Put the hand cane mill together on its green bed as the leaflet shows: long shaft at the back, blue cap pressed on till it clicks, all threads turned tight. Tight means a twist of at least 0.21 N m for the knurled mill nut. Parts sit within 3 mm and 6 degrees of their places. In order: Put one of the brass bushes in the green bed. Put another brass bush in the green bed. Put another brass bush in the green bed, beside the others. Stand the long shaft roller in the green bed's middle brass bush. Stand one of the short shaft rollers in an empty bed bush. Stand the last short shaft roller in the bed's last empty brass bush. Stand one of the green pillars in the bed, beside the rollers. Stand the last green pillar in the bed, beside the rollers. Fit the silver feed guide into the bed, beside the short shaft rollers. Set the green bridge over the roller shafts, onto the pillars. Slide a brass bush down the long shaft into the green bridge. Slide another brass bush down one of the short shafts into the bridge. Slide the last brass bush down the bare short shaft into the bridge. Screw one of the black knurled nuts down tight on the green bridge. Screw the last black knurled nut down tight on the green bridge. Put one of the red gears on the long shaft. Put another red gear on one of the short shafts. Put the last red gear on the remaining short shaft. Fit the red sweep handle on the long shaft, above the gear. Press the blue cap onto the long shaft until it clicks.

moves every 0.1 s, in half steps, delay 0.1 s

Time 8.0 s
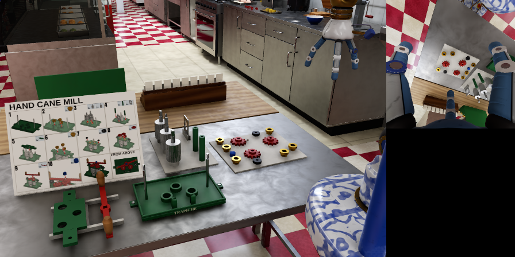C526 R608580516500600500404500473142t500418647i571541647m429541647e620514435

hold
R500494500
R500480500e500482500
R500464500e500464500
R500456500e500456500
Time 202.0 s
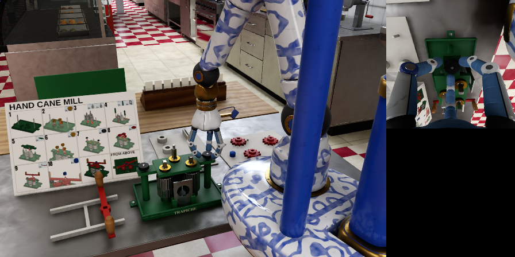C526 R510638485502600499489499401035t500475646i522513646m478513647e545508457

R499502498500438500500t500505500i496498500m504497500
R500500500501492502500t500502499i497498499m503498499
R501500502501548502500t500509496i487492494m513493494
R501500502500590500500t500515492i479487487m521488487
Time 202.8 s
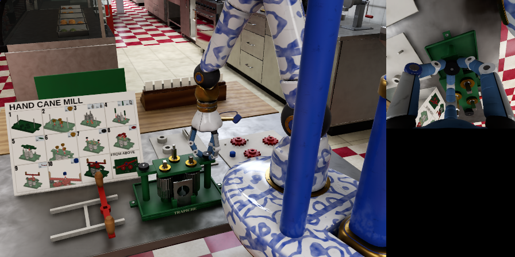C526 R510639485501600499442499419023t500482644i519511646m483510645e544508457

R503498501500616500500m526484482
R502498499500616500500
R502498499501616502500
R502498499501614502500e492500481
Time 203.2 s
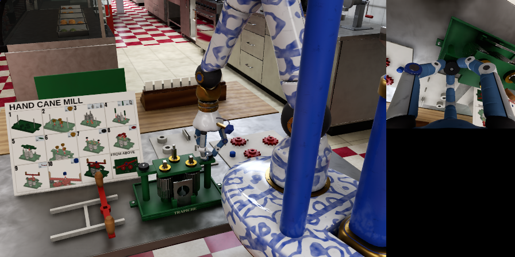C526 R511639485500600498401500484023t500482645i519510646m483509645e543508455

R502498499500614500500
R502498499500616500500
R499498498500616500500
R499498498500616500500t500520489i470485480m526485482
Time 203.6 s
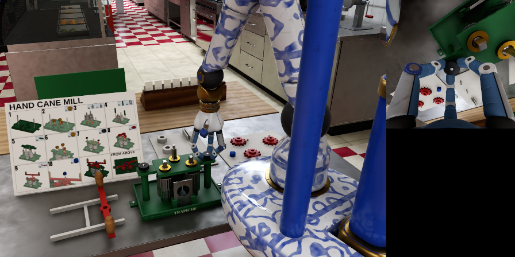C526 R511639485498600499425499566023t500482645i519510646m483509645e541508452

R499498498500616500500
R499498498500616500500
R497498499500616500500
R497498499500616500500e480504475
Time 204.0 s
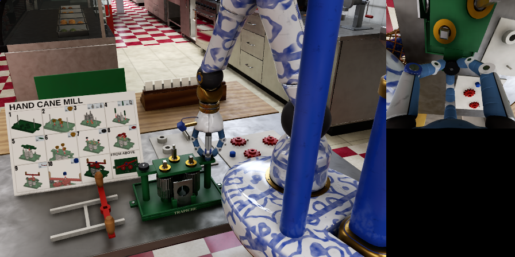C526 R511639484499600500515500599023t500482645i519511645m483509645e539508448

R497498499502614499500
R498498501502614499500
R498498501500616500500
R497498502500616500500
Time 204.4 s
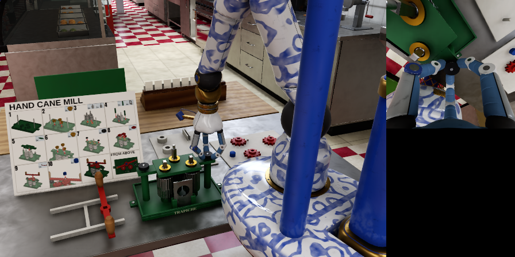C526 R510639484500600501580499560023t500482645i518511645m483509645e534509443

R497498502500616500500
R499498503500616500500t500515492i477488486m521489487
R499498503500616500500t500505498i492495497m508496497
R499498503502606499500t500499500i501500500m499500500
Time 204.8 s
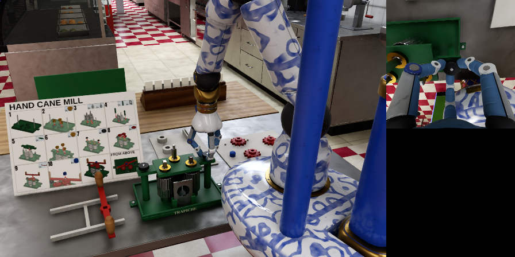C526 R510639485501600501593499464024t500482645i518511646m482509645e528512438

R499498503502566499500t500499500m499500500
Rt500498500i501501500
Rt500498499i501501499m499500499
Rt500498500m499500499
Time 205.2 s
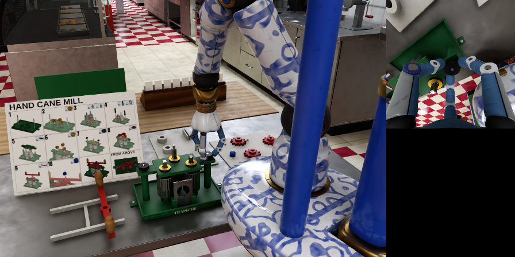C526 R510639485502600501572500430029t500479645i521512646m480511646e524514433

R500500500500492500500m499500499
R502498499500452500500
R502494496500406500500
R503492498500386500500
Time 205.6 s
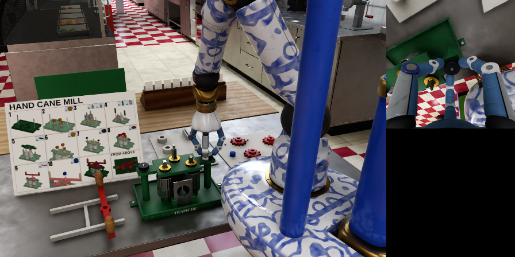C526 R510638485501600501587500451031t500478645i522513645m479511645e525513435

R502494499500384500500
R502496499500386500500
R502496499500386500500t500499500m499501500
R502496499500384500500t500498501i500500501m499501501
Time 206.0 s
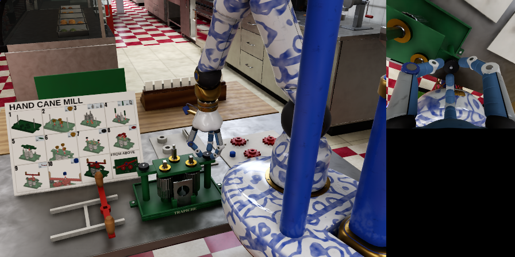C526 R510637484500600502593500537031t500478645i522513645m479511645e534509441

R503498501500384500500t500497501i501500501m498502501
R503500501499386498500t500497501
R503500501499386498500
R501500502500384500500t500498501m499501501
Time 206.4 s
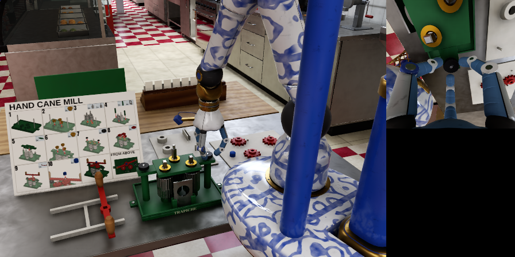C526 R511637484499600501530499595035t500475646i522513646m477512646e539508446

R501500502500384500500
R501500502500384500500i501501500
R499498503500384500500e505500511
R499498503500386500500
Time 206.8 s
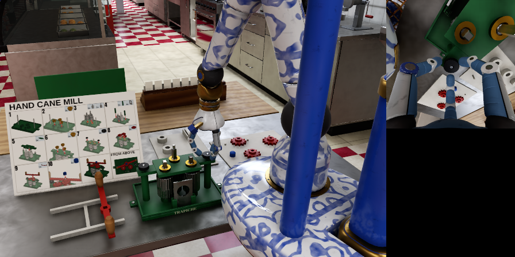C526 R511637485498600500454499589037t500473647i523513646m476513647e542507449

R499500503499386498500
R499500503499384498500
R499500503500384500500
R498500501500384500500
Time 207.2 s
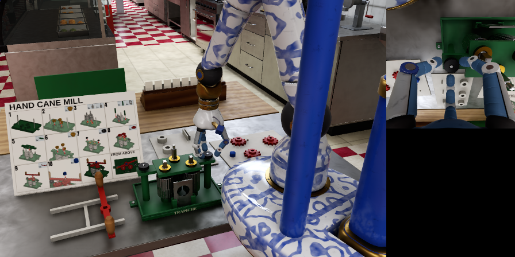C526 R511637485499600499400499509038t500473647i523514646m476513647e543507452

R498500501500384500500
R498500501500384500500
R498502501500386500500
R497504499500386500500
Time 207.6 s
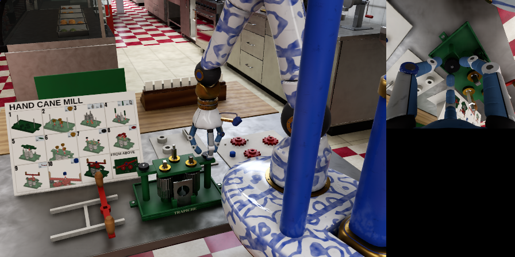C526 R510637485500600499430499428038t500473647i523514646m476513647e545507455

R497504499500384500500t500504500i498499500m503499500e499504506
R499506498500384500500t500509500i493496500m508496500
R499506498500394500500i490494500m510495500
R499504498500436500500t500506500i494496501m505497500
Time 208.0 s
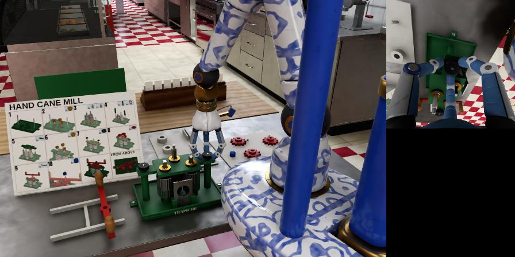C526 R510638485501600499511499401029t500479647i520513647m481511647e545508457

Rt500505498i495496497m506497497
R500502500500498500500t500514493i483488489m519490489
Rt500522487i472483480m528485481
Ri472483481
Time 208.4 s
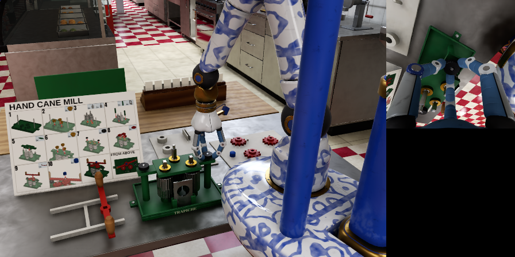C526 R510639485502600499529499404024t500482646i519512647m482509646e545508458

Rt500516491i478486486m522490487
R501498502500508500500t500516492i478485487
R501498502500544500500
R501498502500584500500t500517491i476485485m524489486
R502498503500604500500t500520489i473484482m526487483
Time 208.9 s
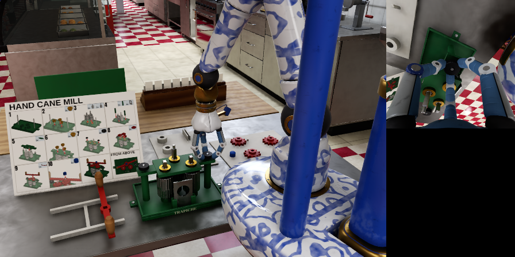C526 R510639485502600499515499401023t500482646i519512646m483509646e545508458

R503500501500606500500t500522488i470483480m528485481
R503500501500606500500t500523486i469482478m529484479
R503498501500608500500t500523487m529485480
R503498501502606499500
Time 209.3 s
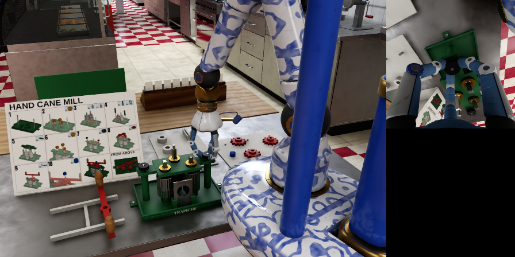C526 R510639485500600498439499421023t500483646i519512646m483509646e543508456

R502498499500606500500
R502498499500606500500
R502498499500606500500
R501498497500608500500e488500482
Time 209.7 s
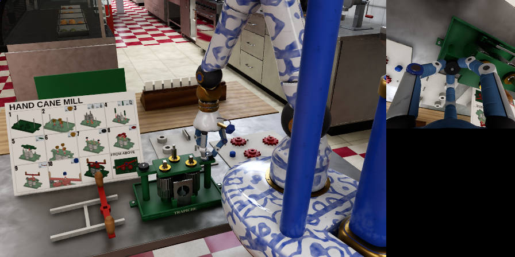C526 R511639485499600498400499490023t500483646i519511646m484509646e542508454

R501498497500608500500
R499500498500606500500
R499498498500606500500
R499498498500606500500
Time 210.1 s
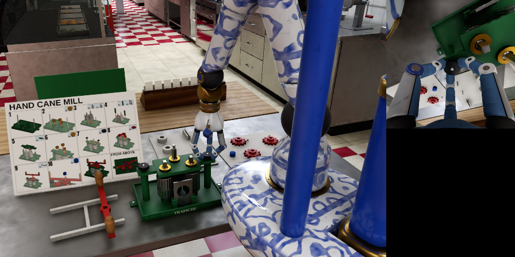C526 R511639485498600499425499566023t500482646i519511646m484509646e540508451

R497500499500606500500
R497498499500606500500
R497498499500602500500
R496500501500586500500
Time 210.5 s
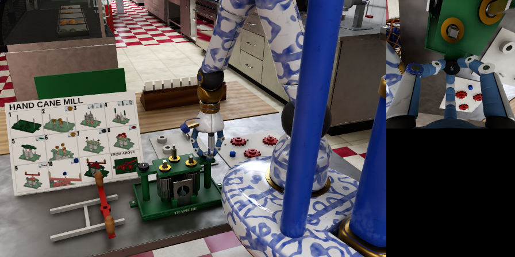C526 R511639484498600500497500600023t500482646i520511646m484509646e538508447

R497498502502570499500i468485479m528485481
R497498502502562499500e485504481
R497500502500558500500i466486478m526483481
R496498505501558502500
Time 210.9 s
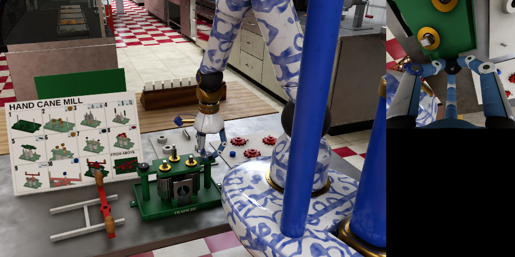C526 R511639484499600501552499585023t500483646i521509646m486511646e535509444

R496498505501556502500t501523487i464488478m524481481
R496498505500544500500
R498500501500498500500
R501500502t501523487i463490478m523480482
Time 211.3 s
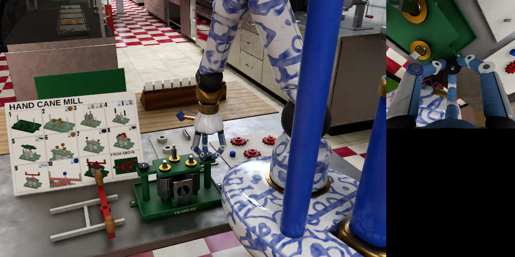C526 R511639484499600501581500559023t500483646i522508646m487512645e533510441

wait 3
Rt501520489i467487480m523483484
Rt500510495i484494493m511491494
Rt500499500i500500501m500500501
Ri500501500m499500500
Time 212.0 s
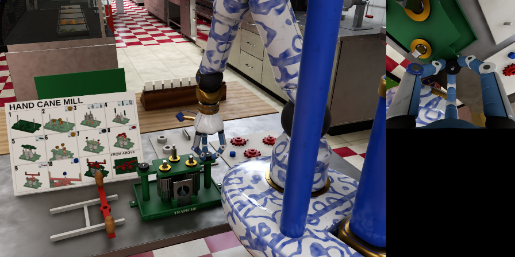C526 R511639484499600502576500565025t500481646i522510647m485511646e534509442

Rt500499500i500502500m499501500
Rt500499499i501502499m498501499
Rt500497499i502502499m497501499
Rt500494500i503503500m494502500
Rt500493501i501502501
Rt500496501i499501500m496501501
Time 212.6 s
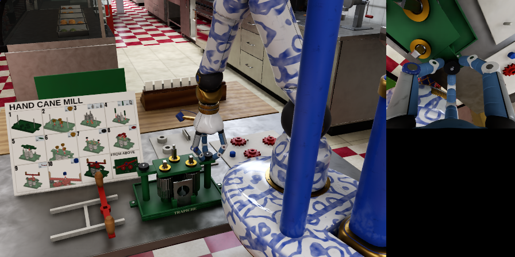C526 R511639484499600502576500565033t500477646i525512646m481513646e533509442

Ri498500500
R500486500m498499500
R500466500t500499500m497500501
R504460502500498500500i500501500m498500500
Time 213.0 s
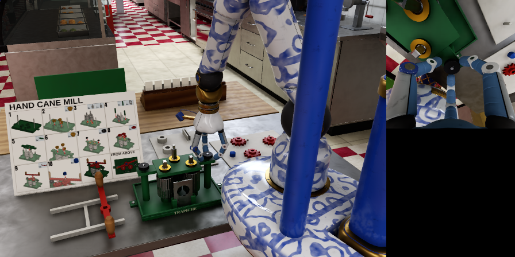C526 R511639484499600501576500565038t500473647i524513647m478514646e535509442

R508466509500492500500
R521482527499478498500
R540500548499462498500
R556516568500446500500
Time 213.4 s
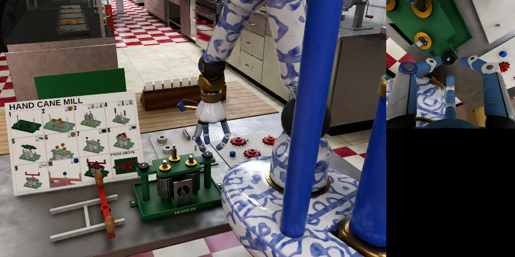C526 R513631487499600501570500571040t500472647i524514647m476514646e542506442

R569526579502432499500
R575530585501426497500
R574528587501426497500
R575528589502426499500
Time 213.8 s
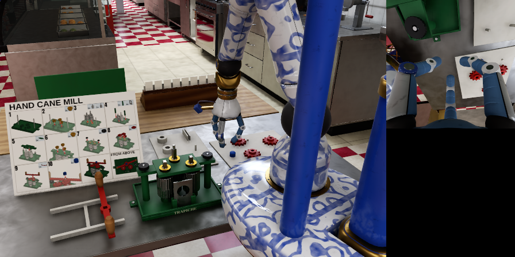C526 R527636503499600500529500596040t500472647i524514647m476514646e539509454

R577530588502426499500
R576532586501426497500
R575534585501426497500
R565546574502430499500
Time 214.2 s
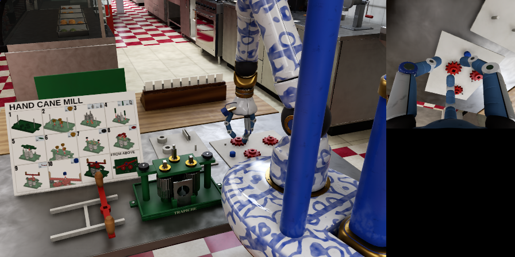C526 R543643523500600499473501596040t500472647i524514647m476514646e541515474

R552560559503436501500e527546578
R532562536503452501500e518542562
R514556517502474499500e513536544
R506536505502490499500e507522524
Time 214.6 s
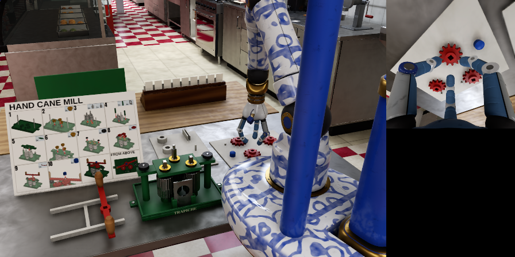C526 R554653536500600499435500576040t500472647i524514647m476514646e547525491

hold
hold
hold
R498500501
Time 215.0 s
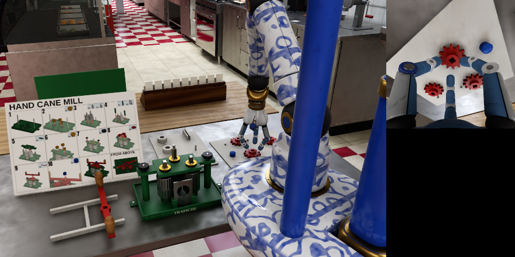C526 R555660537500600500429500571040t500472647i524514647m476514646e548528494

R497504499
R495514496500498500500
R494522495t500504500i497498500m503499500
R495526496t500509500i492495500m508496500
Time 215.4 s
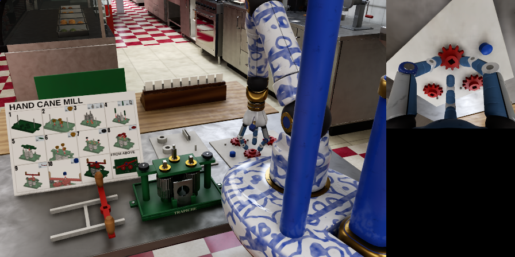C526 R555661536500600500429500570040t500472647i524514647m476514646e547529495

R499522498t500512500i490494500m510494500
R500512500t500503499i496497498m504498499
Rt500508496i490494495m510494495
Rt500514492i482489489m517490489
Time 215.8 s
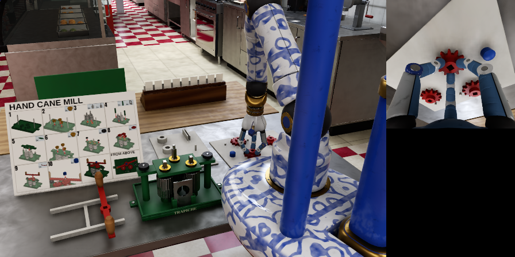C526 R554665536500600500429500570025t500479647i517511647m482510647e547531497

R500504500t500517492i480488488m519489488
hold
hold
R499484498
R491464494
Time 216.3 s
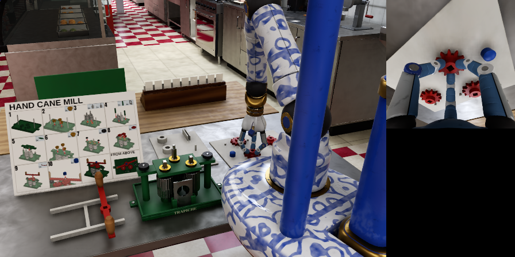C526 R554665536500600500429500570022t500481645i516510645m484510645e547531497

R471452479502496499500
R449446460502494499500
R431444448500494500500i482487488
R422446439498492501500
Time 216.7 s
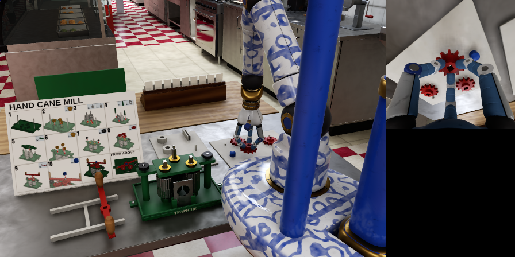C526 R548656531501600501427500568022t500481645i516510645m484509645e544524488

R417446435500492500500
R416446437500492500500
R416446437498492501500
R416446437498492501500
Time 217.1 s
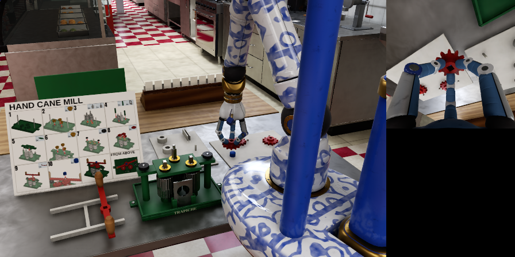C526 R530644517501600501423499564022t500481645i516510645m484509645e539514470

R417446435500492500500
R417446435499492498500
R416446437497490499500
R416446437498490501500
